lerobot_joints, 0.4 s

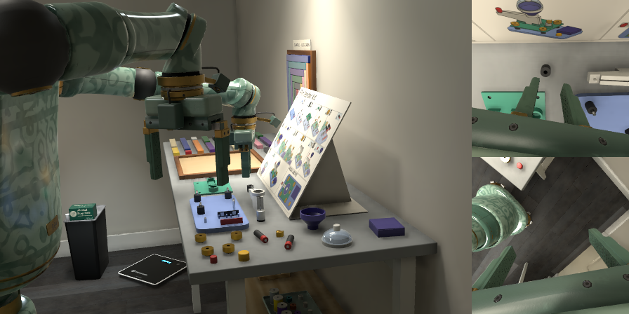R joints 112 43 -94 114 136 -110 43, 445 -172 216, 0 0 -100, 89 -46 0, 110. L joints 80 58 -78 79 112 -101 45, 536 422 62, 0 0 -100, -10 -100 0, 33. Torso joints 288. Base. Camera 533 -935 414, -2 97 -22, 100 0 -5
{"right_j1.pos": 112.1, "right_j2.pos": 43.1, "right_j3.pos": -94.4, "right_j4.pos": 113.8, "right_j5.pos": 135.7, "right_j6.pos": -110.1, "right_j7.pos": 43.1, "right_grip.pos": 100, "left_j1.pos": 79.7, "left_j2.pos": 58.3, "left_j3.pos": -77.9, "left_j4.pos": 78.9, "left_j5.pos": 111.6, "left_j6.pos": -100.5, "left_j7.pos": 45.5, "left_grip.pos": 30, "t1.pos": 287.7, "forward.pos": 0.0, "left.pos": 0.0, "turn_left.pos": 0.0}

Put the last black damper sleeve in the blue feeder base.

{"right_j1.pos": 112.1, "right_j2.pos": 43.0, "right_j3.pos": -94.4, "right_j4.pos": 113.8, "right_j5.pos": 135.8, "right_j6.pos": -110.1, "right_j7.pos": 43.1, "right_grip.pos": 100, "left_j1.pos": 79.2, "left_j2.pos": 57.0, "left_j3.pos": -77.2, "left_j4.pos": 73.9, "left_j5.pos": 111.2, "left_j6.pos": -99.9, "left_j7.pos": 41.3, "left_grip.pos": 30, "t1.pos": 287.7, "forward.pos": 0.0, "left.pos": 0.0, "turn_left.pos": 0.0}
